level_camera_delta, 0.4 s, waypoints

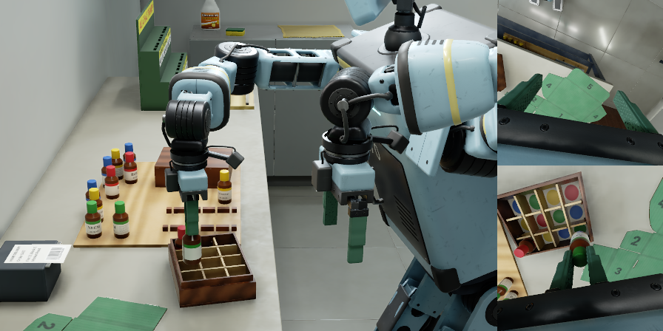R -107 601 1219, 0 100 0, 21 0 -98, 20. L 136 477 938, 0 100 0, 18 0 -98, 110. Base. Camera 761, 0 37 93, 100 0 0

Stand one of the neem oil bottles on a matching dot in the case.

R500538500500500500480 L500500500
